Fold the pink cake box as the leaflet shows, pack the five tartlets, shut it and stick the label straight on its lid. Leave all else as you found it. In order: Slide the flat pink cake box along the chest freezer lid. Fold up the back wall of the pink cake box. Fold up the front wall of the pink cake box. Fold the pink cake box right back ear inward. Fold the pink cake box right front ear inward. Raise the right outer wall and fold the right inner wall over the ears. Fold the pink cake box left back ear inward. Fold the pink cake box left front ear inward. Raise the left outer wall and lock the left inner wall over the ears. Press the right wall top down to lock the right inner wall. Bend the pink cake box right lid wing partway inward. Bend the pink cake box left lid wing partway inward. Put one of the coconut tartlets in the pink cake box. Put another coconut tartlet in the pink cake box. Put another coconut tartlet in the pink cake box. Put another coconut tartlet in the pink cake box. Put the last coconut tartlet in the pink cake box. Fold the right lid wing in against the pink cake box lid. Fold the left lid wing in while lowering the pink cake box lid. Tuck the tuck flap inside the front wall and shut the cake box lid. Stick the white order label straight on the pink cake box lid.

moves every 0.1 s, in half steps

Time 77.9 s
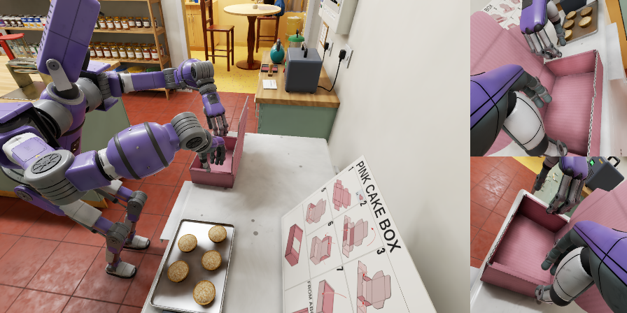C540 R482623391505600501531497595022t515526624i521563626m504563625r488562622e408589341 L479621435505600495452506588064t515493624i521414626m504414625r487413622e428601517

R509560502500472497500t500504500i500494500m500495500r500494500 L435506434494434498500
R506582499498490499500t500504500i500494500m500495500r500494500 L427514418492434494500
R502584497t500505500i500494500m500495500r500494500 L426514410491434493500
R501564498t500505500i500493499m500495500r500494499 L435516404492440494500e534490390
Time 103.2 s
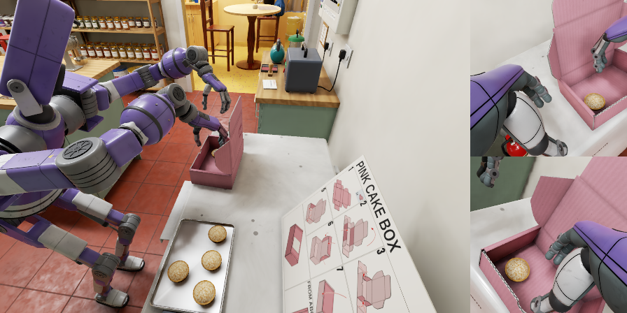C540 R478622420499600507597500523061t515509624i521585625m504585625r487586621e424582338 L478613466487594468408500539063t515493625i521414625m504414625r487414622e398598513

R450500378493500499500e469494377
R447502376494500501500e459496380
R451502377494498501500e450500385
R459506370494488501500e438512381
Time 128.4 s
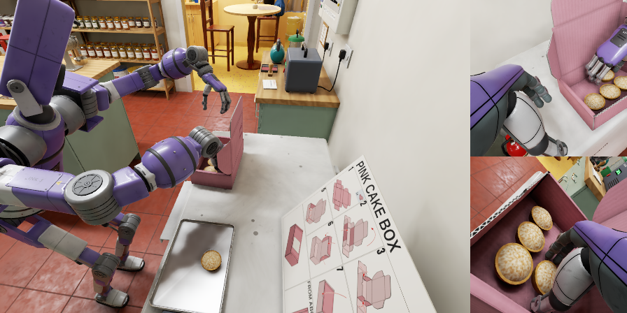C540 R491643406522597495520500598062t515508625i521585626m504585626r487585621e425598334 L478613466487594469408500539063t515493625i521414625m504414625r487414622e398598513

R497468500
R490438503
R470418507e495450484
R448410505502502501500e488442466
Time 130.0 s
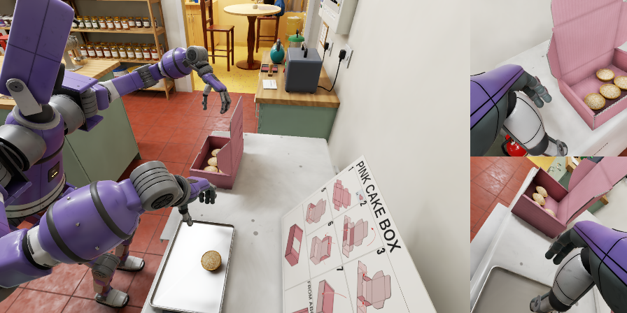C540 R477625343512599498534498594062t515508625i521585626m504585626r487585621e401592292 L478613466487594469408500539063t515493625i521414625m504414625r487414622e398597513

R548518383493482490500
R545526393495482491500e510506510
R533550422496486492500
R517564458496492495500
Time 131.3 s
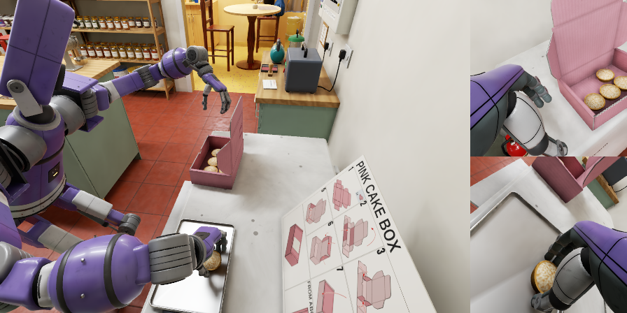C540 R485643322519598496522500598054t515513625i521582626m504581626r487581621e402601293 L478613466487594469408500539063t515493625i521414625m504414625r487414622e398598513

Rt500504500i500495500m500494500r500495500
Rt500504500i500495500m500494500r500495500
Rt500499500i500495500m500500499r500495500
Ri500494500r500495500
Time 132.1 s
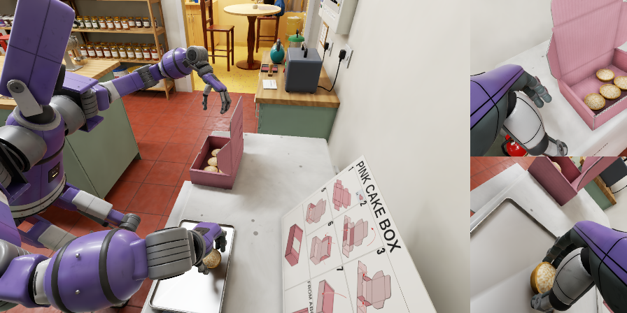C540 R485639322519598496522500598048t515512625i521572626m504577625r487568621e402598293 L478613466487594469408500539063t515493625i521414625m504414625r487414622e398598513

R481414548502508504500
R469444577502512507500t500505500i499497500m500498500
R459474602503516510500i499496500r500499500
R455490614504518511500
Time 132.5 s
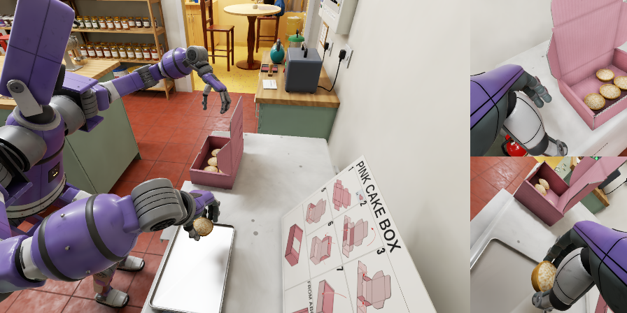C540 R479624337514599496530500595045t515515624i521573626m504576625r487569622e401592292 L478613466487594469408500539063t515493625i521414625m504414625r487414622e398598513

R454492619507520510500e500482503
R454494616507520510500
R454494616504520511500
R457496618504518511500
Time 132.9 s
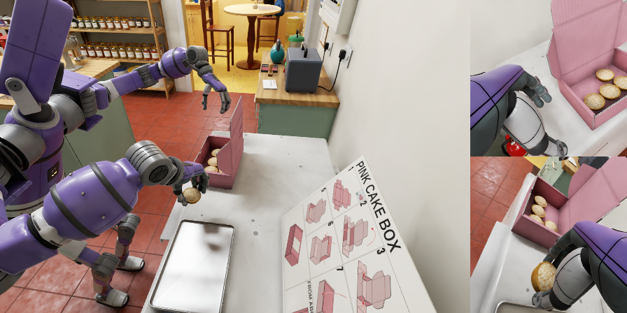C540 R469623362506600497544500590044t515515624i521573626m504575625r487568621e403588294 L478613466487594469408500539063t515493625i521414625m504414625r487414622e398597513

R468492620504514508500e535480540
R494496619503502502500e548478562
R524500620500492497500
R552498616497482490500
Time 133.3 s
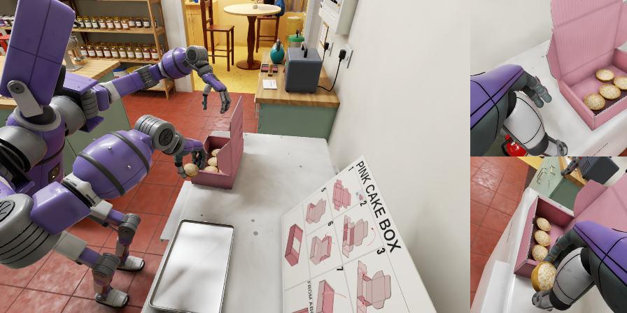C540 R466622384503600499547500588043t515515624i521572626m504575625r487568621e413584307 L478613466487594469408500539063t515493625i521414625m504414625r487414622e398598513

R565506606495476486500t501505499i500496499m500498499r500499500
R571504605497474485500
R571504601495474486500e537506625
R563504592495476486500e527504622
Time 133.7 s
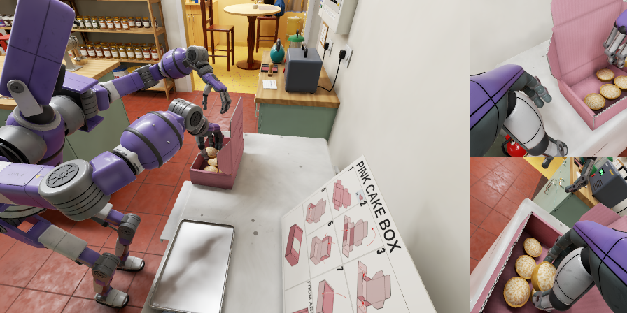C540 R481622410513599496530500595042t515516624i521572625m504574625r487567621e424586332 L478613466487594469408500539063t515493625i521414625m504414625r487414622e398598513

R554502574497480488500e515502608
R531504542499488492500
R513500513
hold
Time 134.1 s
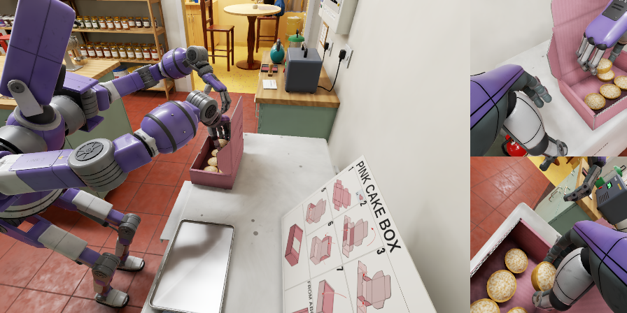C540 R488623420518598496520500598042t516516624i521572625m504574625r487567621e425586347 L478613466487594469408500539063t515493625i521414625m504414625r487414622e398598513

R502500497
hold
hold
hold
R502500497t499504500
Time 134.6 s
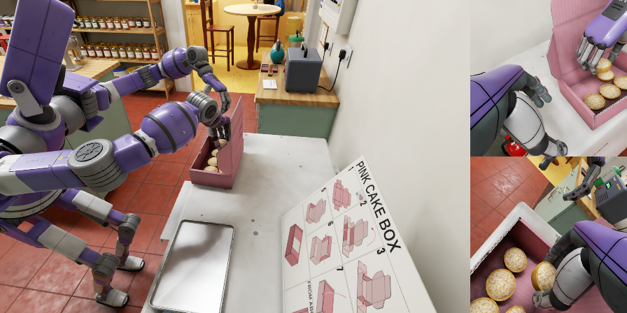C540 R489623420519598496520500598042t516516624i521572625m504574625r487567621e425586347 L478613466487594469408500539063t515493625i521414625m504414625r487414622e398598513

hold
hold
hold
R509528502
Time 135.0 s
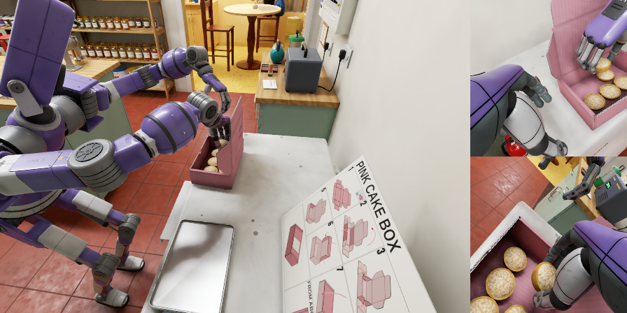C540 R489623419519598496520500598042t514516624i521572625m504574625r487567621e425586347 L478613466487594469408500539063t515493625i521414625m504414625r487414622e398598513

R519556507
R527570518
R529564525
R518556519
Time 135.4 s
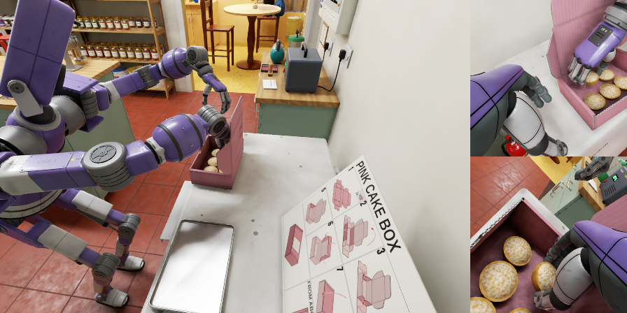C540 R494637423518598496520500598041t514516624i521572625m504574625r487567621e426594354 L478613466487594469408500539063t515493625i521414625m504414625r487414622e398598513

R508546509
R502532501
R500522500
R500510500
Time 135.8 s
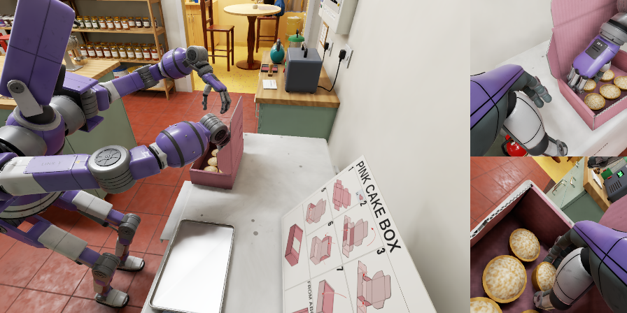C540 R495643424519598496520500598041t514516624i521572625m504574625r487567621e426598356 L478613466487594469408500539063t515493625i521414625m504414625r487414622e398598513

R500504500t501504500
hold
hold
hold
hold
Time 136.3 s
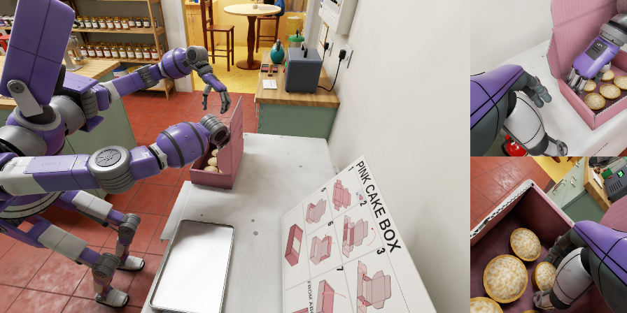C540 R495643424519598496520500598041t515516624i521572625m504574625r487567621e426598356 L478613466487594469408500539063t515493625i521414625m504414625r487414622e398598513

hold
R499498502
hold
hold
hold
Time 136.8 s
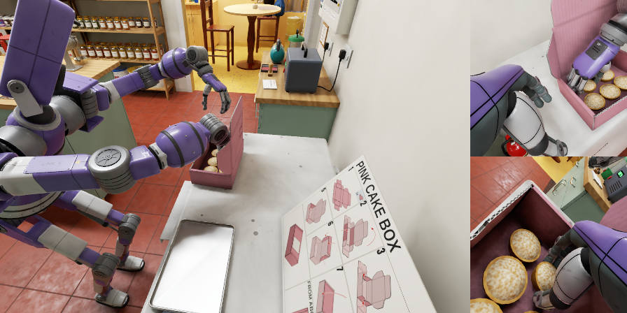C540 R495643424519598496520500598041t515516624i521572625m504574625r487567621e426598356 L478613466487594469408500539063t515493625i521414625m504414625r487414622e398598513

Rt500502500i500498500 L526480482485496503500t500496500i500505500m500505500r500505500
Rt499500500i500499500m500499500 L557458463468490508500
R501500498t500499500i500501500m500501500r500501500 L577442446457488510500t500496500i500505500m500505500r500505500
R501494498t500498500i500502500m500502500r500502500 L586436440451486511500t500496500i500505500m500505500r500505500
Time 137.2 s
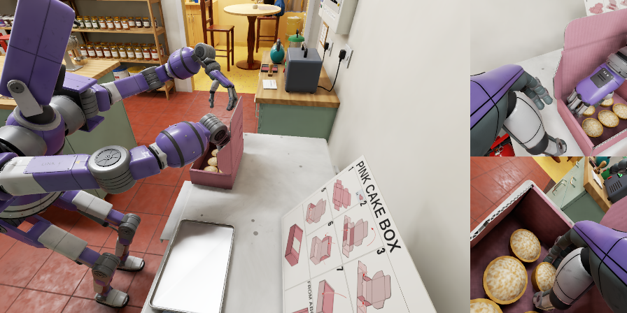C540 R495643424519598496520500598042t515515625i521572625m504574625r487567621e426598356 L486607461485588454406501534056t515490625i521418625m504418625r487418622e408599506

R498468496t500498500i500503500m500503500r500503500 L589432437450484512500t500496500i500505500m500505500r500505500
R489440491t500497500i500503500m500504500r500504500e503462480 L584438436450484512500t500496500i500505500m500505500r500505500
R468418483t500493500i500510500m500509500r500512500e502448448 L565462429460488509500t500496500i500505500m500505500r500505500
R445414473i500511500m500509501r500516500 L539494424474490505500t500496500i500505500m500504500r500505500
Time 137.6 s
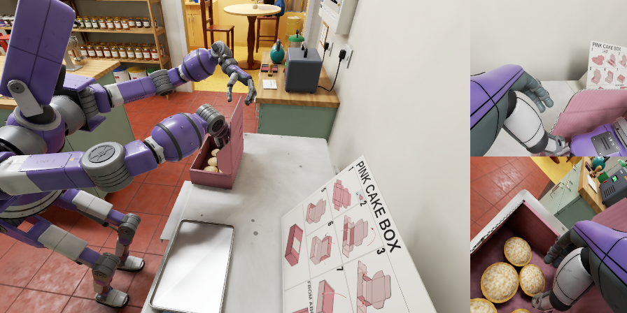C540 R493634423519598496521500598049t514513625i521575625m504578625r487571622e426591351 L504593446484564425403503524046t515485625i521424625m504424625r487424622e423597492

R432432450501508506500 L512522426486494502500t500496500i500505500m500504500r500505500
R425456427504518511500 L496538436t500495500i500505500m500504500r500505500e498528503
R428480404506526515500t501500500 L493530460t500495500i500505500m500504500r500505500e495516506
R432492389505528516500 Lt500495500i500505500m500504500r500506500
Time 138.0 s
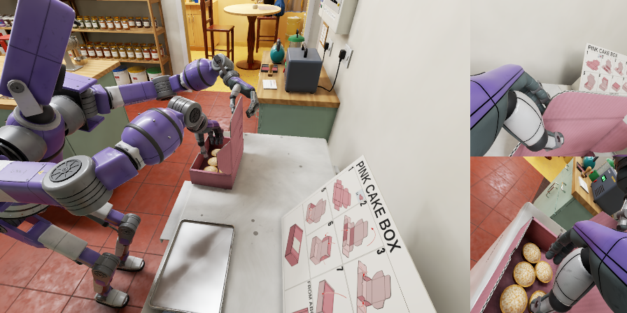C540 R477622408514599497531499595064t515507625i521586625m504586626r487586621e422585327 L506598431485557419402504521033t515479625i521431625m504430625r487431622e423602491

R435500384507528518500e449496377 Lt500495500i500505500m500504500r500506500
R440500388508530519500e440500385 Lt500495500i500505500m500504500r500506500
R457496396514540521500e439502402 Lt500495500i500505500m500504500r500506500
R475492408520548526500e443506420 Lt500495500i500505500m500504500r500506500
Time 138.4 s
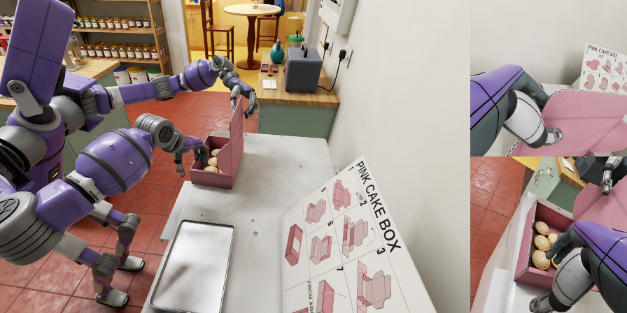C540 R465621388503600500549498587063t515508625i521586625m504586626r487586621e410585303 L506598431485557419402504520024t515474625i521436625m504434625r487437622e423602491

R494490430528552529500 Lt499494500i500505500m500504500r500506500
R509490452531552529500 Lt499495500i500505500m500504500r500506500
R518488461530554526500 Lt500494500i500505500m500504500r500506500
R521488466529552525500 Lt500494500i500505500m500504500r500505500
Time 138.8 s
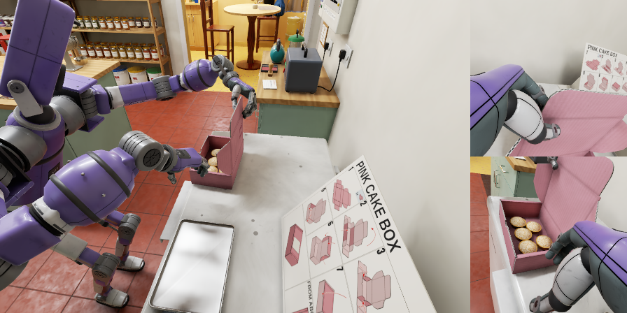C540 R464619375487597523578496562063t515508625i521586625m504586626r487586621e402587293 L506598431485557419402504520012t515468625i521443626m504439625r487445622e423602491

R530488468533552523500 Lt500494500i500506500m500504500
R543492470537552518500e481508483 Lt500494500i500505500m500504501
R561494476538550509500 Lt500499499m500505500
R575496482539550502500 Lt500499499m500505500
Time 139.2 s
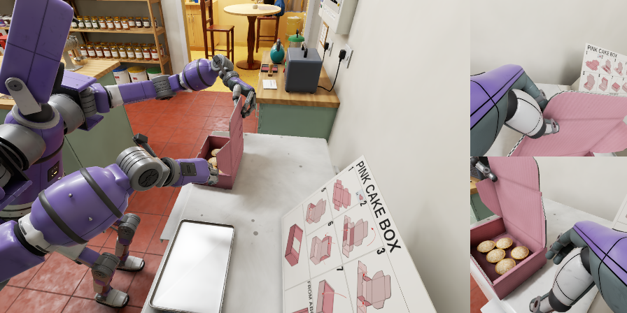C540 R474616369490583554597497523063t515508625i521586625m504586626r487586621e398589289 L506597431486557419402504520002t515463625i521447626m504445626r487448623e423601491

R581502487540550501500 Lt501490497i499506498m500502499r500503499
R583500488541548499500e509516505 Lt502477492i499512495m500503497r501504498
R576500490537544498500 Lt504467486i498518492m500506496r501505498
R565498492532538497500 Lt504466483i498521490m500507496r501506497
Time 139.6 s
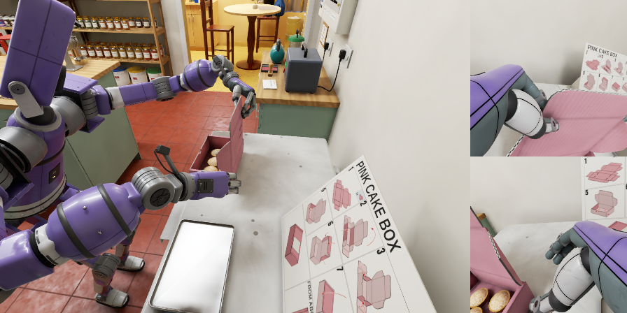C540 R492616367512564576599496487063t515508625i521586625m504586626r487586621e400593290 L506598431485557419402504520000t516461625i522448626m504447624r487448622e423603491

R538494497520524497500 Lt503467484
hold
hold
R499500502
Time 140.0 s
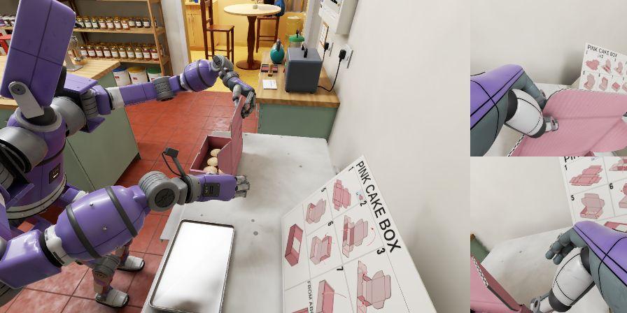C540 R497614367521557579597497477063t515508625i521586625m504586626r487586621e401594291 L506598431485557419402504521000t515460624i521448626m503448624r487449622e423603491

R502500507t500503500i500497500m500497500r500497500
R513498535500496503500t500505500i500495500m500495500r500495500
R520496563500494503500i500495500m500495500r500495500
R501494564498494499500t500504500i500495500m500495500r500495500
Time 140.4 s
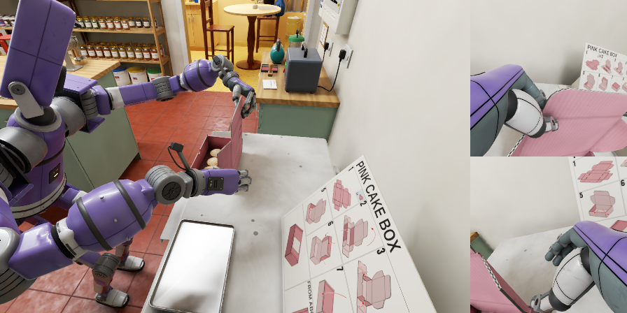C540 R499614373518557580598498479055t515511625i521581625m504582626r487582621e406594296 L506598431485557419402504520000t515460624i521448626m503448624r487449622e423603491

R476490547498496493500t500504500i500495500m500495500r500495500
R465486539499498492500t500504500i500495500m500494500r500495500
R468484541t500504500i500495500m500494500r500495500e500494500
R482484547t500504500i500495500m500494500r500495500e512490514
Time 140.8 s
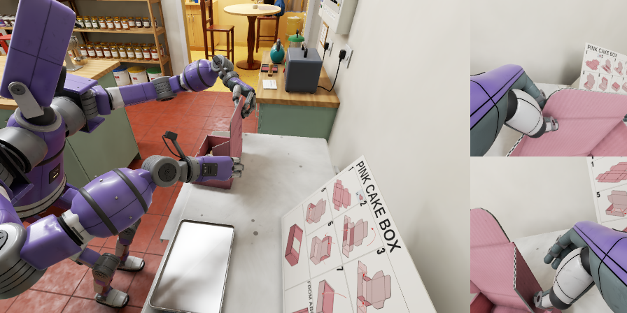C540 R493612383519557580598494481043t514517624i521575625m504575626r487576622e406594297 L506598431485557419402504521000t515460624i521448626m503448624r487449622e423603491

R493484548500498503500t501504500i500495500m500494500r500495500e520484526
R502482547502498504500t502504500i500495500m500494500r500495500
R509484540t502504500i500495500m500494500r500495500
R519484535t502505500i500495500m500494500r500495500
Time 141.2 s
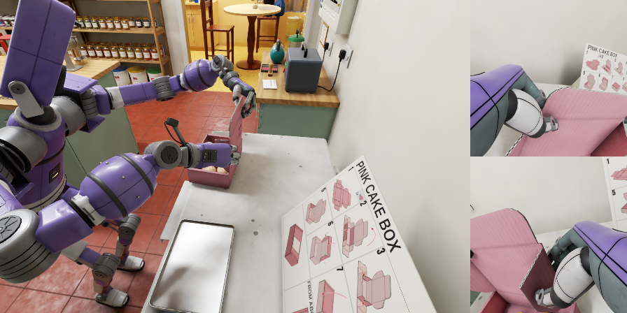C540 R493608392517557580598496482033t513521624i521569625m504568626r487570622e411591302 L506598431485557419402504520000t515460624i521448626m503448624r487449622e423603491

R524486531t502505500i500495500m500494499r500495500
R527490524t503500500i500495500m500494499r500495500
R526496515i500495500m500494500r500495500 Lt503468484i498523489m501506497
R521498509i500495500r500495500
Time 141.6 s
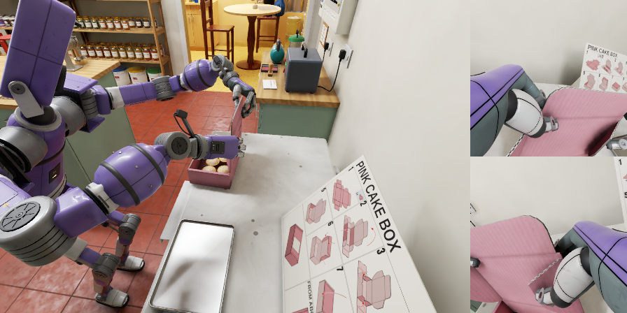C540 R498606397517557580598496482026t513521624i521563626m504560625r487563622e415590308 L506598431485557419402504520000t515460624i521448626m504448624r487449622e423603491

R516500505i500495500m500495500r500495500
Ri500494500m500494500r500495500
R500500503i500494500r500495500
R496500502i500494500m500495500r500495500
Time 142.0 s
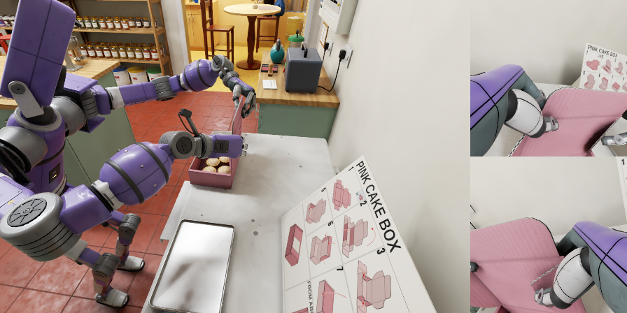C540 R500606398517557580598496482020t514520624i521556626m504554626r487557622e416590310 L506598431485557419402504520000t515460624i521448626m504448624r487449622e423603491

R494502501i500494500r500495500
R496502499t502514498i500494497m500497498r500493500
Rt503525494i499490494m500494496
R499500502t503532490i499486492m500492495
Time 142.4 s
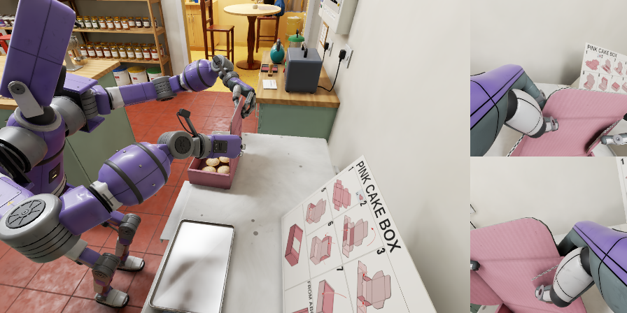C540 R500606398518557580598496482007t515529623i521551624m504550624r487550622e415591310 L506598431485557419402504521000t515460624i521448626m504448624r487449622e423603491

Rt502523492i499487493m500493496
Rt502523492i499483493m501489496r501494497
hold
Rt502525491i499482492m502489495 Lt501476489i499518492m500504498r501504498
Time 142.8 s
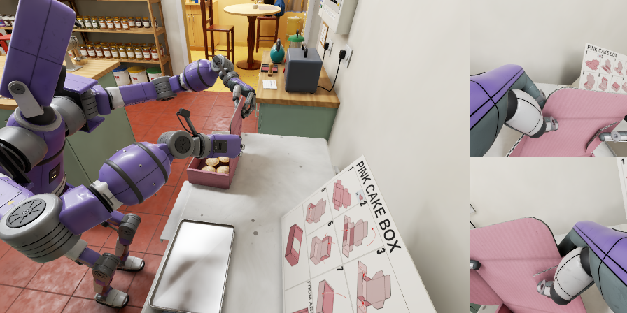C540 R499606398518557580598496482003t515531623i520549624m504548625r487548621e416590310 L506598431485557419402504521000t515460624i521448626m504448624r487449622e423603491

Rt502528489 Lt500491497i500506498m500501499r500501499
Rr501497499 L500500503t500501500i500499500m500499500r500499500
Lt500501500i501499500m500499500r500499500
Lt500502500i500499500m500498500r500498500
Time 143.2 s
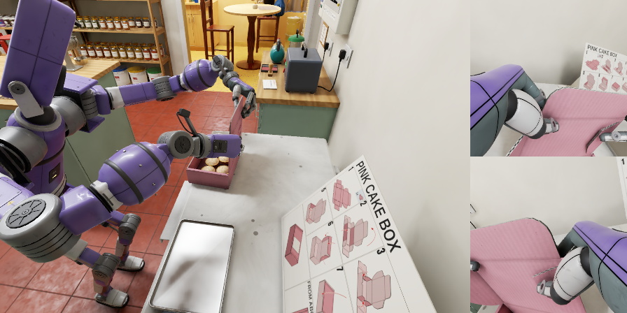C540 R499606398518557580598496482003t515530623i521549624m502548624r487547621e416590310 L506598431485557419402504521001t515462625i521446626m504446625r487447622e423603491

Lt500502500i500498500m500498500r500498500
Lt500505500i500493500m500494500r500493500
L500498500t500510500i500487500m500489501r501493499
Lt500514500i500487499m500484501r501488500
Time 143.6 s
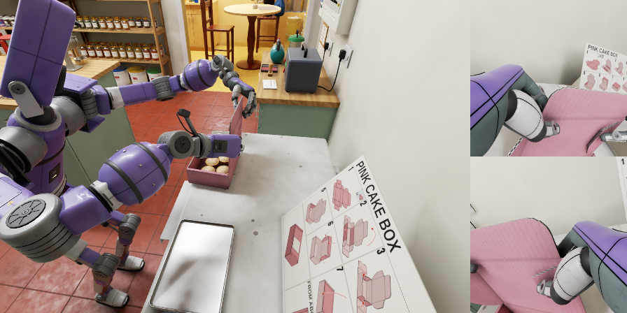C540 R499606398518557580598496482003t515530623i521549624m502548624r488547621e415590310 L506598431485557419402504520012t515467625i521440626m504440625r487442622e423603491

Lt500516500i500485499m500483501r501486500
Lt500517499i500483499m500482500r500484500
Rt501528489m503490494 Lt500516500i500483500m500484500r500481500
Lm500491500r500485500
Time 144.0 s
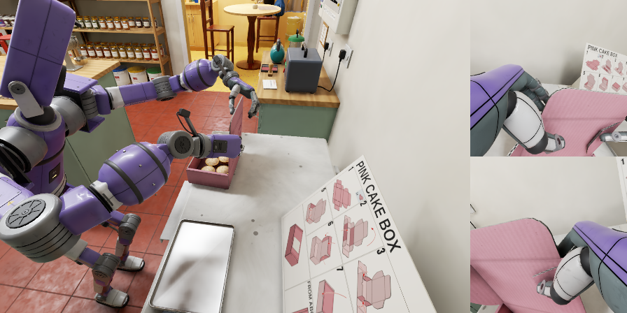C540 R499606398518557580598496482003t515530623i521549624m502548624r488547621e415590310 L506598431485557419402504520048t515484625i521422625m504421626r488426622e423603491

Lt500505500
hold
hold
hold
L500498503
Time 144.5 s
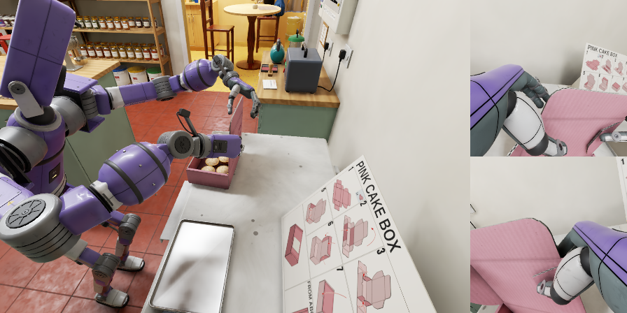C540 R499606398518557580598496482003t515530623i521549624m503548624r488547621e415590310 L506598431485557419402504520062t515492625i521414626m504415626r488414622e423603491

L502494507
Rt500528489i499484492r501496498 L506482525502500504500
L511472544503498510500
L514476561501490508500
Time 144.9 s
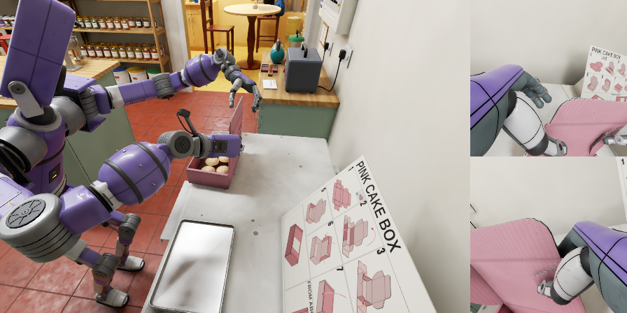C540 R499606398518557580598496482003t514530623i520549624m503548624r488547621e415590310 L508593438484557420402500519062t515492625i521414626m504415626r488414622e424599490

L513492571502480507500
L512516580502468504500
L509536577499462502500
L510560563500472500500
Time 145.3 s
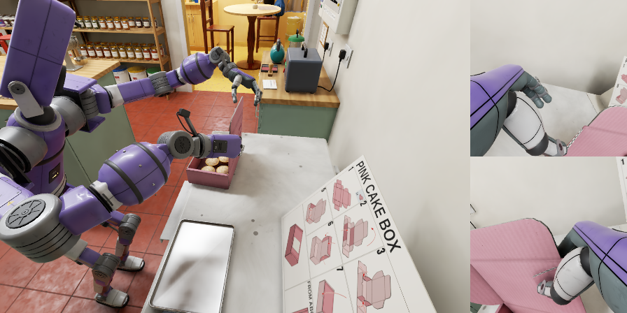C540 R499606398518557580598496482003t514530623i520549624m503548624r488547621e415590310 L510597452499557418400497500062t515492625i521414626m504415626r488414622e419600497

L511574544500488500500
L513580523500502500500
L511578511500510500500e507522491
Rt499528489m503489494r501497498 L508548503
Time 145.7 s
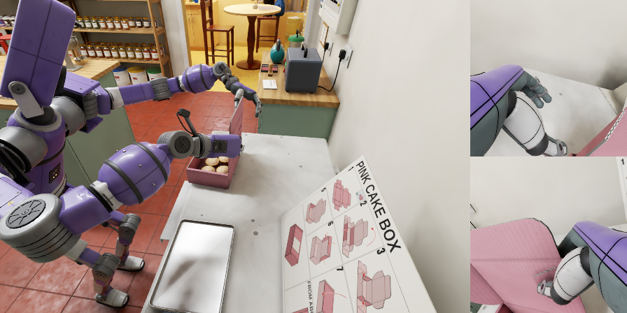C540 R499606398518557580598496482003t514530623i520549624m503548624r488547621e415591310 L513613458500557418400497498062t515492625i521414626m504415626r488414622e417606498

L502516501501504498500
L500500500
L500500500500500500500
L501500493500504500500t500497500i500502500m500503500r500503500
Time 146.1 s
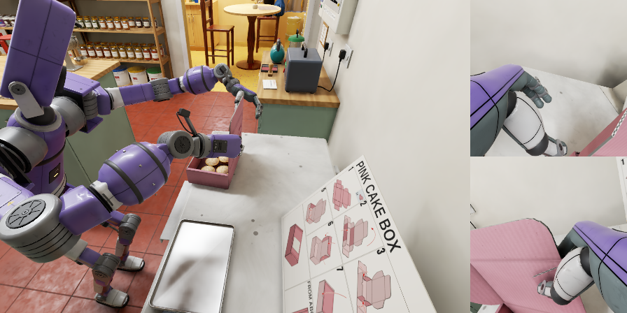C540 R499606398518557580598496482003t514530623i519549624m502547625r488547621e415591310 L513615458499558418400498500062t515492625i521414626m504415626r488414622e417607498

L502498458500526500500t500495500i500504500m500505500r500505500
Rm503489493r500498499 L500496424500544500500t500495500m500505500
L484492429500534497500t500495500i500504500m500505500r500505500
L465486460498514493500t500496500i500505500m500505500r500505500
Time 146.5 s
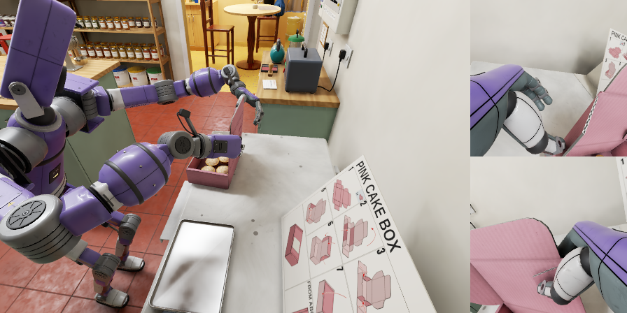C540 R500606398518557580598496482003t514530623i519549624m504547625r488547621e415591310 L512614446482557420402498521052t515487625i521418626m504420626r488419622e425605489

Rm502490494 L453484479498502493500t500496500i500505500m500506500r500505500
L457484474499500494500t501496500i500505500m500506500r500505500
L467484464500500500500t501497500i500506500m500506500r500505500
Ri500485493m503488493 L479482459t501496500i500506500m500506500r500505500
